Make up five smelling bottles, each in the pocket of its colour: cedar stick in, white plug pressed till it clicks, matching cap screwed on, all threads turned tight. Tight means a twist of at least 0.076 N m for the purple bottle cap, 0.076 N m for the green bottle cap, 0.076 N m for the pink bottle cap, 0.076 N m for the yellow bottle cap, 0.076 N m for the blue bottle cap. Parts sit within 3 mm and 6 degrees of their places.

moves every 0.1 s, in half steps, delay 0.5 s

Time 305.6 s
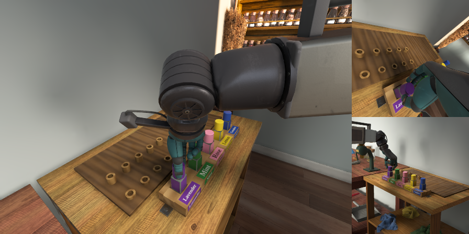C527 R502568321497599485507515599029t515525622i524570623m506569623r491531578l482532570e530511299

R501500502500530500500t502519494i499495498m499492497r501499496l501499496
R501500502500528500500t501514496m499493498l502499496
R501500502499528498500i499492498m500492497r500499496l502499496
R500500503499528498500m500492497r500499496l502500496
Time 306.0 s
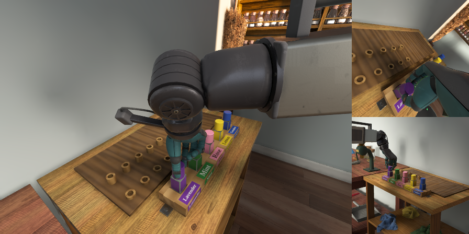C527 R502568321495599486526515595026t515525622i524566623m507566623r491531578l482532570e526511299

R500500503500528500500t502513496i499492499r500499496l501499496
R501500502500530500500t502514496r500499496l501499496
R500500500500530500500r500499496l500499496
R498500501500528500500t502515495i499492498r500499496
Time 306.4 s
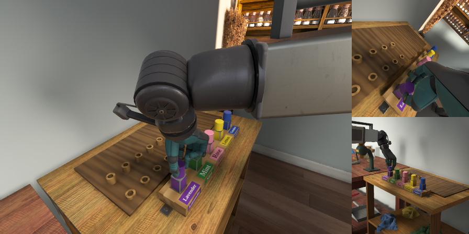C527 R502568321492599487547515587023t515529622i524567623m506565623r492530575l483531566e521511299

R500500503499528498500m500492497r500499496
R501500502497528500500r500499496l500501499
R501500502498528501500t502516495i499491498r500500496l500501499
R501500502500528500500l500501499
